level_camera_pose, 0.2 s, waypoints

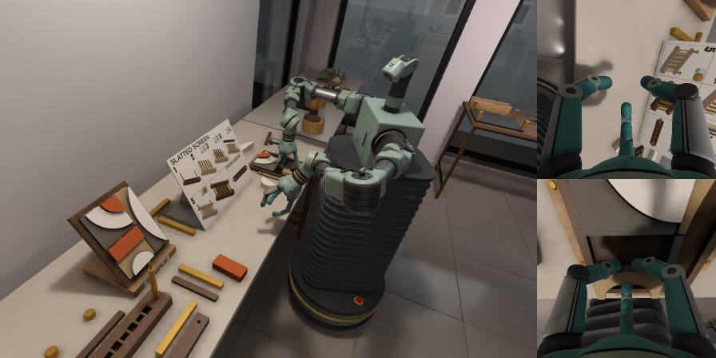R 171 788 1247, 6 100 -2, 80 -4 60, 25, tips 0 -18 145, 16 8 145, -22 13 146. L 80 713 844, -57 82 -8, -75 -56 -35, 47, tips 0 31 146, 27 -16 146, -27 -16 146. Base. Camera 827, 6 57 82, 99 -11 0
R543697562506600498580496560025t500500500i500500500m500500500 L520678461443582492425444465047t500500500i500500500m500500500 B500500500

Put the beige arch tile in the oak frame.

R543699562506600498580496560011t500503500i497500499m507496497 Lm501500500
